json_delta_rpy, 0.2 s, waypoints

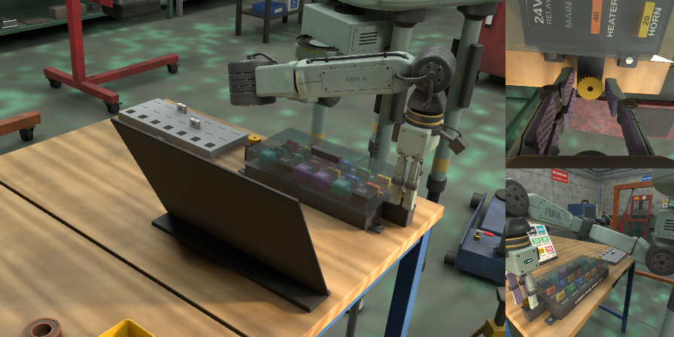R 337 468 929, 1 -1 -100, -90 -43 0, 36. Base. Camera 1104 1175 1487, -45 -76 -47, -87 49 5

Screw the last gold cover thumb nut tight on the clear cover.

{"arm": {"position": {"x": 0.1, "y": -0.3, "z": 0.2}, "rotation": {"roll": 0.0, "pitch": 0.0, "yaw": 0.1}, "grip": 0.00}, "base": {"forward": 0.0, "left": -0.1, "turn_left": 0.0}}
